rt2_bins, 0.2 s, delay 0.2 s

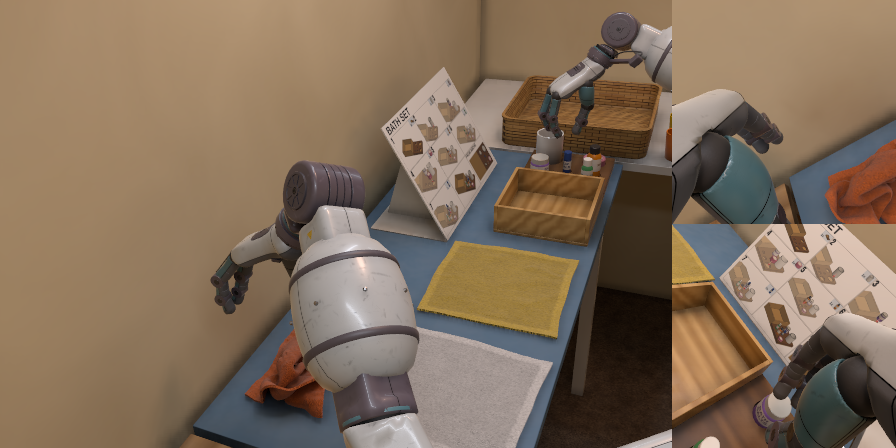R 540 -766 956, 0 0 -100, 90 43 0, 26, tips 22 35 153, 30 81 155, 5 81 155. L 837 185 1034, 0 0 -100, -100 0 0, 119, tips 22 14 152, 30 -130 154, 6 -130 154. Camera 343 943 1693, 38 -77 -50, -91 -40 -8

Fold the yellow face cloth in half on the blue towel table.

0 134 156 128 128 127 116 199 128 128 128 128 128 128 128 128 128 128 128 128 128 128 128 0 128 128 128 128 128 128 128 128 128
